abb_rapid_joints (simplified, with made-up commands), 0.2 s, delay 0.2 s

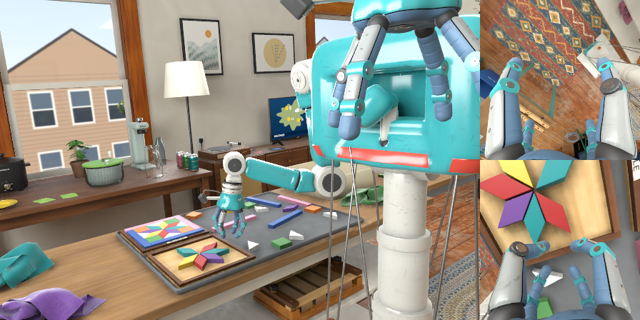R joints -12 -7 30 122 2 -101 123, 213 -428 61, 15 -6 -99, -90 -41 -12, 44, tips 0 -29 123, 29 0 123, 0 29 123, -29 0 123. L joints 86 55 -62 75 -85 105 -52, 497 292 448, 0 1 -100, -1 -100 -1, 126, tips 0 73 123, 73 0 123, 0 -73 123, -73 0 123. Torso joints 589. Base. Camera 804 466 479, -58 -79 -18, -80 60 -7
T_ROB_R: MoveAbsJ [-12.4,-6.9,29.5,122.4,1.7,-101.0,122.6], v10, fine, tool0;
T_ROB_R: g_MoveTo 44.3;
T_ROB_R: Set_thumb [0.0,-28.8,123.2];
T_ROB_R: Set_index [29.3,0.0,123.3];
T_ROB_R: Set_middle [0.0,28.9,123.2];
T_ROB_R: Set_ring [-28.5,0.0,123.1];
T_ROB_L: MoveAbsJ [86.5,55.1,-61.9,74.6,-85.2,105.2,-51.9], v10, fine, tool0;
T_ROB_L: g_MoveTo 126.1;
T_ROB_L: Set_thumb [0.0,72.7,123.1];
T_ROB_L: Set_index [72.8,0.0,123.1];
T_ROB_L: Set_middle [0.0,-72.8,123.1];
T_ROB_L: Set_ring [-72.8,0.0,123.1];
Set_torso [588.8];
Set_base [0.0,0.0,0.0];

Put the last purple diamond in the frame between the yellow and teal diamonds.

T_ROB_R: MoveAbsJ [-28.3,-3.8,37.2,128.2,17.0,-100.1,110.4], v400, fine, tool0;
T_ROB_R: g_MoveTo 44.1;
T_ROB_R: Set_thumb [0.0,-28.4,123.1];
T_ROB_R: Set_index [29.4,0.0,123.3];
T_ROB_R: Set_middle [0.0,28.3,123.2];
T_ROB_R: Set_ring [-27.9,0.0,123.1];
T_ROB_L: MoveAbsJ [86.4,55.0,-61.9,74.6,-85.2,105.1,-51.9], v10, fine, tool0;
